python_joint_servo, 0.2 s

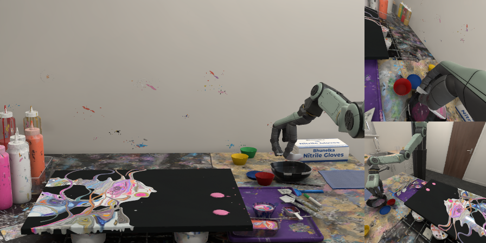R joints 42 50 47 27 -69 -38, 716 -425 112, 3 10 -99, 99 -10 2, 10, tips 20 41 148, 31 70 150, 8 70 150, -14 51 67. Torso joints 649. Camera -254 1140 672, 66 -71 -24, -73 -68 0
arm.servo_j([0.733, 0.871, 0.824, 0.479, -1.211, -0.661])
arm.gripper.move(0.010)
arm.move_thumb(0.020, 0.041, 0.148)
arm.move_index(0.031, 0.070, 0.150)
arm.move_middle(0.008, 0.070, 0.150)
arm.move_ring(-0.014, 0.051, 0.067)
torso.move(0.649)

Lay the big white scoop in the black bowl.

arm.servo_j([0.741, 0.899, 0.745, 0.487, -1.159, -0.695])
arm.gripper.move(0.000)
arm.move_thumb(0.021, 0.049, 0.146)
arm.move_index(0.030, 0.065, 0.149)
arm.move_middle(0.008, 0.066, 0.148)
arm.move_ring(-0.013, 0.050, 0.068)
